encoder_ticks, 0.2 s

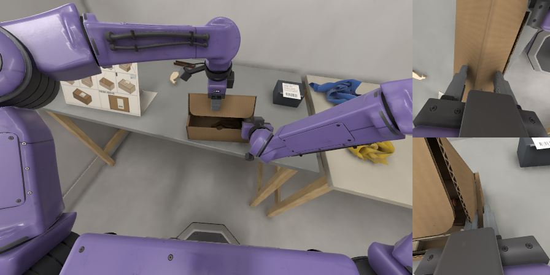R joints 151 12 25 133 -131 -58 160, 537 -143 70, 88 0 -47, 0 -100 0, 13. L joints 136 11 62 85 -32 -87 -2, 530 0 177, 29 0 -96, -96 -1 -29, 52. Torso joints 591. Base. Head 4 53. Camera 123 5 499, 60 4 -80, 7 -100 0
3762,2186,2331,3564,554,1388,3868,13,3597,2171,2749,3017,1680,1059,2025,52,591,0,0,2048,2092,2651

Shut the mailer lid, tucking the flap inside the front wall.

3759,2185,2330,3561,552,1387,3869,0,3566,2157,2743,2974,1702,1041,2004,52,591,0,0,2048,2092,2651
